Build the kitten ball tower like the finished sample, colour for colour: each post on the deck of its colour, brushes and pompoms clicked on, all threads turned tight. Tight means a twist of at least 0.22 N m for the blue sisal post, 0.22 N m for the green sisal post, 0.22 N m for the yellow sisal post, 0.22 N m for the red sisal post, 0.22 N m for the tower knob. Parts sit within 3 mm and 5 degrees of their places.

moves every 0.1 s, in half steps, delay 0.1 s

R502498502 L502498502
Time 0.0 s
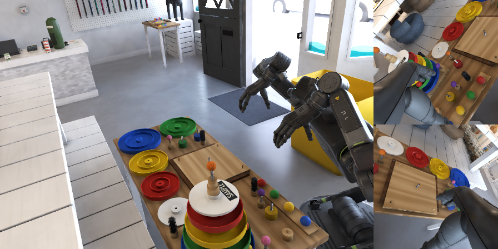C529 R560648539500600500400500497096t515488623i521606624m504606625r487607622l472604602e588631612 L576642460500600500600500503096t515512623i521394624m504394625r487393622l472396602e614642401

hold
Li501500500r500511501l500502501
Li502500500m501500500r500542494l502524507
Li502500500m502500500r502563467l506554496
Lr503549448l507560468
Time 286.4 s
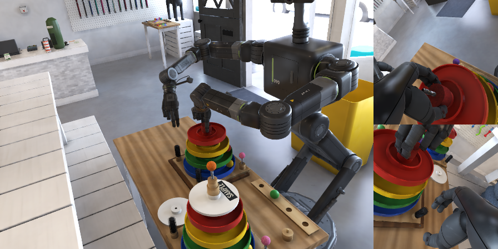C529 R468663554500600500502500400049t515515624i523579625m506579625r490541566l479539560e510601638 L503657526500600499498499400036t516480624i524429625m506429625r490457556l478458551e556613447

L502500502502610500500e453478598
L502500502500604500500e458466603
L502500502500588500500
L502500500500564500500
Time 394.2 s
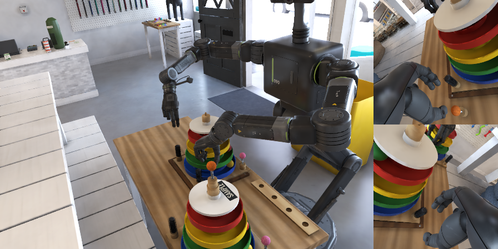C529 R468663553500600500502500400049t515515624i523579625m506579625r490541566l479539560e510601638 L502669473501600500579499438041t515481625i523425626m506426625r490460566l478461560e586609418

L502578487498456502500
L502546498500472502500
L502520500
hold
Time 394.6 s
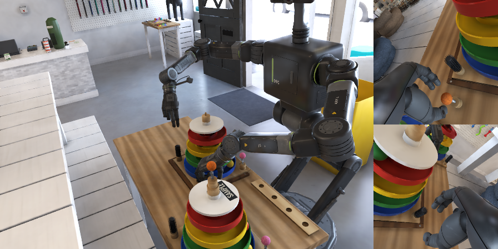C529 R468663553500600500502500400049t515515624i523579625m506579625r490541566l479539560e510601638 L502686469500600500594500467041t515481625i523425626m506426625r490460566l478461560e588617418

L500498498498500500500
L502498500
hold
Lt500499500i500501500
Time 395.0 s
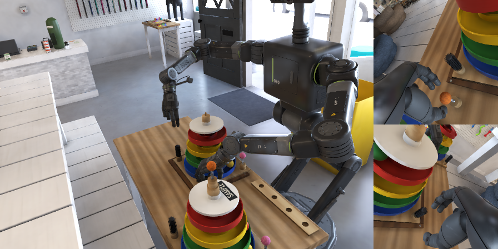C529 R468663553500600500502500400049t515515624i523579625m506579625r490541566l479539560e510601638 L502687469500600500595500469041t515481625i523425626m506426625r490460566l478461560e588618418

L500506498
L500518498
L502540500
L502560500e490526512
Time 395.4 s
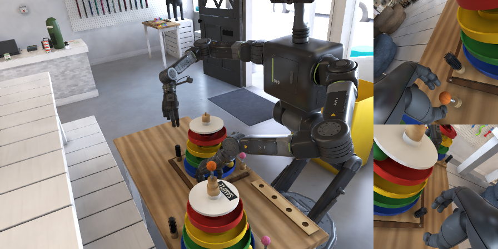C529 R468663553500600500502500400049t515515624i523579625m506579625r490541566l479539560e510601638 L502690469500600500595500469040t515480625i523426626m506426625r490460566l478461560e588620419

L502570500
L502572500
L504556501
L504538499
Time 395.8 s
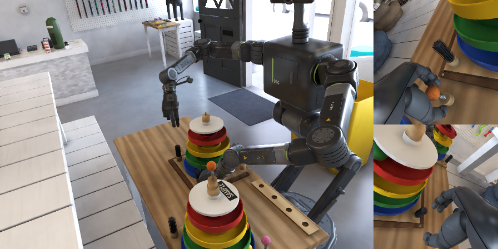C529 R468663553500600500502500400049t515515624i523579625m506579625r490541566l479539560e510601638 L502704469501600500595499468039t515480625i523426626m506426625r490460566l478461560e586627422

L502518500
hold
hold
hold
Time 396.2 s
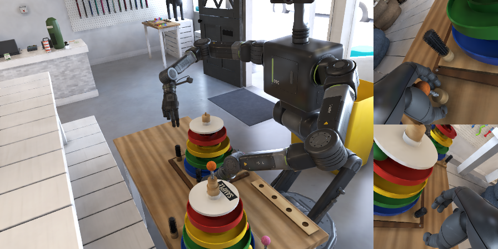C529 R468663553500600500502500400049t515515624i523579625m506579625r490541566l479539560e510601638 L502708469500600500595500468039t515480625i523426626m506426625r490460566l478461560e586628423

L502498500500502500500t500495500i500506500m500505500
L502498500500504500500
L502498500500504500500t500495500i500506500m500505500
L502496500500504500500t500495500i500506500m500505500
L502496500500504500500t500495500i500506500m500505500
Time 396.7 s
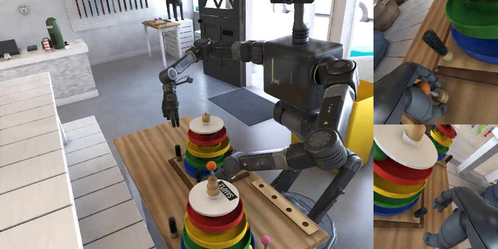C529 R468663553500600500502500400049t515515624i523579625m506579625r490541566l479539560e510601638 L502708469500600500594499467029t515476625i523432626m506431625r490460566l478461560e586628423

L502498498500504500500t500495500i500507500m500505500
L502498500500504500500t500500499i500501499m500505500
L502498500500504500500t500500499m500506500
L502498500500504500500t501488497i499508498m500503498r500500499l501500499
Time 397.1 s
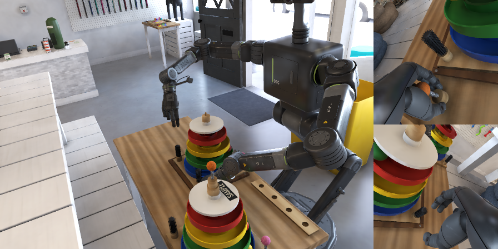C529 R468663553500600500502500400049t515515624i523579625m506579625r490541566l479539560e510601638 L502708469501600499593499464023t515474625i524436626m506436626r490460566l478461560e585627423

Lt502477494i499513497m500506496r500500497l501500497
Lm500506496
Lm500507497r500500497l501500497
Li497512496r500500497
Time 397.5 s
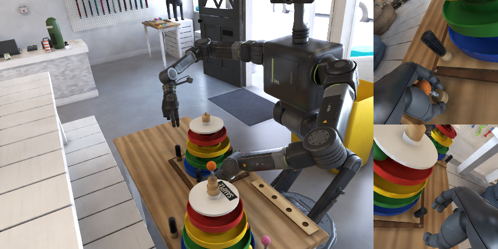C529 R468663553500600500502500400049t515515624i523579625m506579625r490541566l479539560e510601638 L502708469501600499593499462020t514472624i525438626m506437625r490460563l479461557e585626423

L502490500m499508497l500500498
L502472500500502500500t503480494r500500497l500500498
L502438502500506500500
L501402504500512500500t504480494m500507497r500499497l500499498e502440479
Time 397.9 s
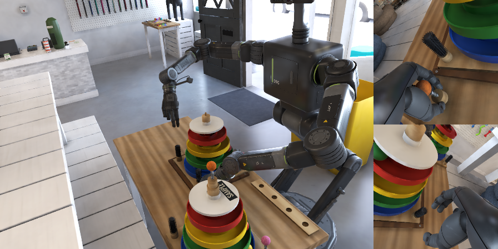C529 R468663553500600500502500400049t515515624i523579625m506579625r490541566l479539560e510601638 L502706469501600499592499462020t514472624i524437626m506437625r490460560l479460554e585625422

L501376508500516500500t504479494i498513496m500508497l500499498e502426479
L501364516500518500500t504478493e501426484
L501362530502518500500t504475492i497515495m500509496r500499499l500499499e496432491
L502366544502520500500t504473490i497516494m500511495l500499499e489438498
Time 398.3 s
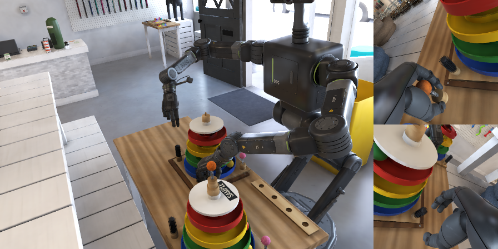C529 R468663553500600500502500400049t515515624i523579625m506579625r490541566l479539560e510601638 L502683470500600499588499453020t515472624i524437626m506437625r490459557l479460552e586612418

L501374561500520500500r499499499e474442511
L500382577500520500500t504473491r499499499
L500394591500518498500i497517494m499510496
L498404602500518500500
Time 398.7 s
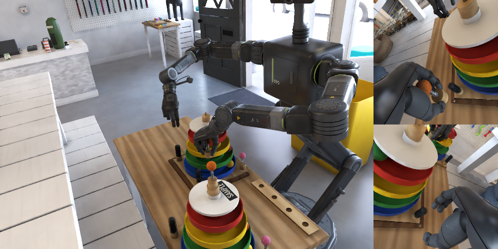C529 R468663553500600500502500400049t515515624i523579625m506579625r490541566l479539560e510601638 L502655484500600499580500440020t515472624i524437626m506437625r490458556l478458551e579598421

L498414610500518500500e438456550
L500422614502518500500e437452558
L501428618502518500500
L501436618500518500500
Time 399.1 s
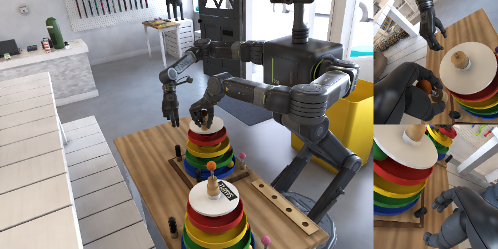C529 R468663554500600500502500400049t515515624i523579625m506579625r490541566l479539560e510601638 L501637507500600499571499430019t515472624i524437626m505437625r490458556l478458551e567588432

L500458598500516500500
L501486563502512500500
L501504528502506502500
L503504508
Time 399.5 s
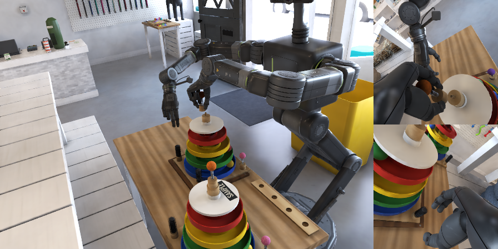C529 R468663554500600500502500400049t515515624i523579625m506579625r490541566l479539560e510601638 L500631524501600499564499423019t515472624i524437626m505437625r490458556l478458551e560586441

hold
L504498499
hold
hold
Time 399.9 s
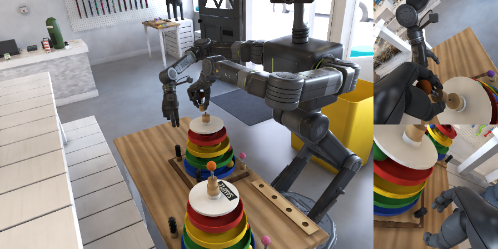C529 R468663553500600500503500400049t515515624i523579625m506579625r490541566l479539560e510601638 L501632525500600500564500423019t515472624i524437626m505437625r490458556l478458551e559587442

L506500499
L512502500
L514502499
L514502499
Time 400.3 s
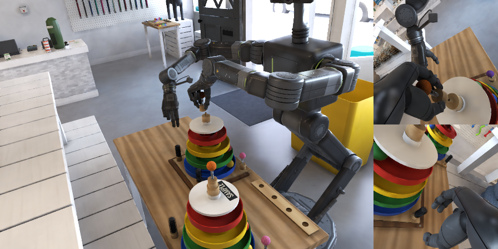C529 R468663554500600500502500400049t515515624i523579625m506579625r490541566l479539560e510601638 L502632526500600500564500423019t515472624i524437626m505437625r490458556l478458551e560587441

L514500499
L512504500t504474491i497518493r500499499
L508506499
L504510497
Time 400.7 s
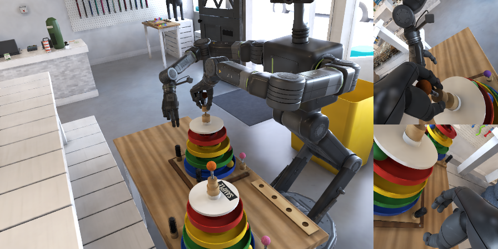C529 R468663554500600500502500400049t515515624i523579625m506579625r490541566l479539560e510601638 L504633526500600500564500423019t515472624i525438626m505437625r490457556l478458551e560587440

L504510497
L504510499
L502508500e498498502
L502510500
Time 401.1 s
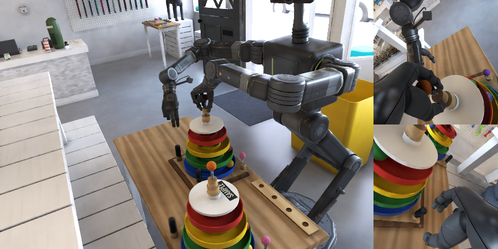C529 R468663553500600500502500400049t515515624i523579625m506579625r490541566l479539560e510601638 L504636526500600500564500423019t515472624i525438626m506437625r490457556l478458551e560588440

L502510500
L504508499
L504504499
hold
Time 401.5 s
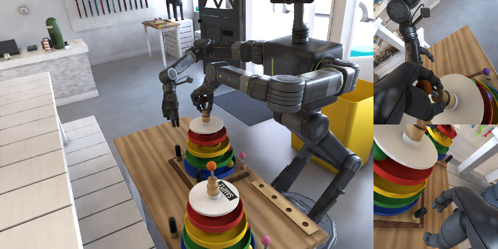C529 R468663553500600500502500400049t515515624i523579625m506579625r490541566l479539560e510601638 L504638526500600500564500423019t515472624i525438626m506437625r490457556l478458551e560589440

hold
Lt504481495i496513496m500506498
Lt501494499i499504499m500502499
Lt500501500i501500500m500499500
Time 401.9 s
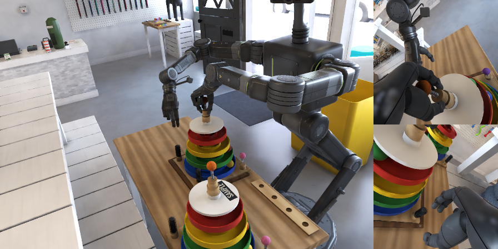C529 R468663553500600500502500400049t515515624i523579625m506579625r490541566l479539560e510601638 L504638526500600500564500423020t514472625i524438626m506437625r490457556l478458551e560589440

L504496499t500501500i501499500m500499500
L504488497t500501500i500498500m500498500
L504480497t501501500i500497500m500498500
L503474495t501503499i500496499m500496499
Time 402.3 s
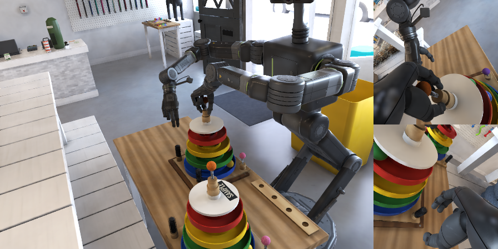C529 R468663554500600500502500400049t515515624i523579625m506579625r490541566l479539560e510601638 L504637526500600500564500423025t514475625i525436626m505435625r490457556l478458551e560588440

L503476495m500497500r500500501
L503484495t500501500i499497500r500501502l500501504
Lt500499500r500502506l500501503
Lt500498500m501500500r500501504l501502506
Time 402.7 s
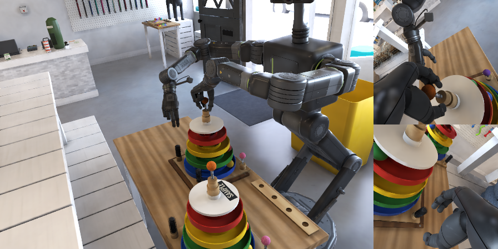C529 R468663554500600500502500400049t515515624i523579625m506579625r490541566l479539560e510601638 L504633525500600500564500423030t515477624i525432625m506432625r490458558l478459553e561587439

Li499500500r500503504l501501504
Lr500502503l500500503
Lr500501503l500500502
hold
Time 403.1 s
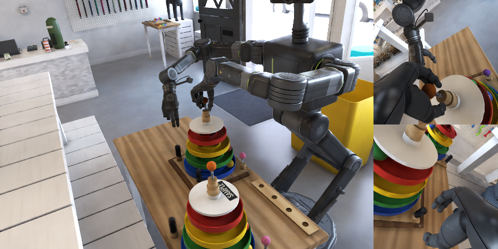C529 R468663553500600500502500400049t515515624i523579625m506579625r490541566l479539560e510601638 L504633525500600500564500423029t515475624i524431626m506432625r490461563l478460558e561587439

hold
Lr500499501l501500501
Lt500497500i500504500m500503500r500499502
Lt500496500i500506500m500504500
Lt500496500i500506499m500504500
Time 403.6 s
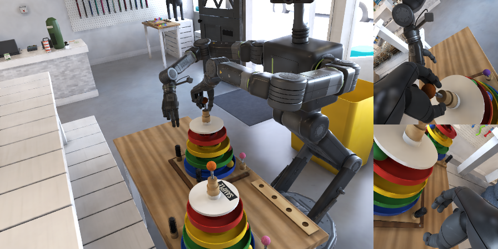C529 R468663553500600500502500400049t515515624i523579625m506579625r490541566l479539560e510601638 L504633525500600500564500423026t515474624i524433626m507433625r490460566l479461560e561587439

Lt500496500i500506499m500505500
Lt500496500i500505500m500504500
Lt500496500m500505500
Lt500496500i500504500m500505500
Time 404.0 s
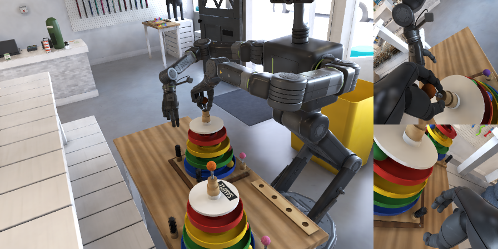C529 R468663553500600500502500400049t515515624i523579625m506579625r490541566l479539560e510601638 L504633525500600500564500423015t515469624i524440625m506438625r490460566l479461560e561587439

Lt500496500i500505500m500505500
Lt500496500i500505500m500505500
Lt500496500i500505500m500505500
Lt500496500i500505500m500505500
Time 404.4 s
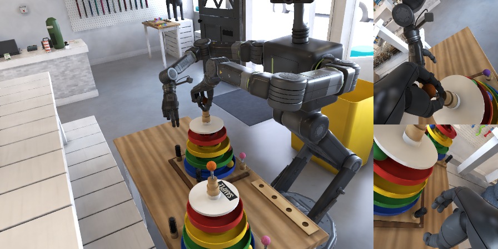C529 R468663554500600500502500400049t515515624i523579625m506579625r490541566l479539560e510601638 L504633525500600500564500423004t515464624i524446626m507445625r490460566l479461560e561587439

Lt500496500
Lt500497499i499502499m500501499
Lt501491497i498504498m499503498r500500498l500500498
Lt502487495i498506497m499505497r500500497
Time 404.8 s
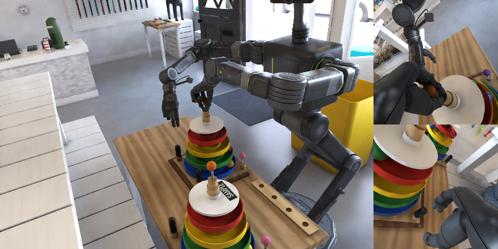C529 R468663554500600500502500400049t515515624i523579625m506579625r490541566l479539560e510601638 L504633525500600500564500423001t515463625i524448626m507447626r490460566l479461560e561587439

Lr500500497l501500497
Lt501489496i498507497m500505497r500500497
Lt500493498i499505499m500503499r500500497l501500498
Lr500500497l500500498
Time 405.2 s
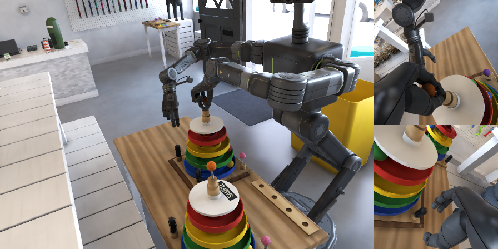C529 R468663553500600500502500400049t515515624i523579625m506579625r490541566l479539560e510601638 L504633525500600500564500423000t515460624i524449625m506449624r490460562l479461557e561587439

L502504500r500500497l500500498
L502508500l500500498
L504512499m500502499r500499497l500499498
L504514499t501490497i498504498l500499498
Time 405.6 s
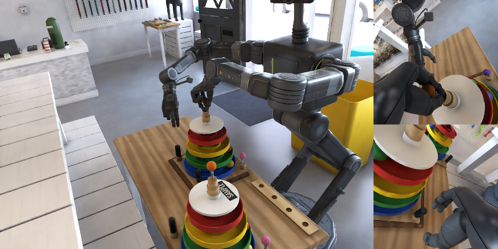C529 R468663553500600500502500400049t515515624i523579625m506579625r490541566l479539560e510601638 L504634525500600500564500423000t515462624i524449626m506450625r490460559l479460554e561587439

L504518497t502489496i498505498m500502499l500499498
L504522497t502488496m500503499r499499499
L504526497l500499499
L503532495m500504498r500499499
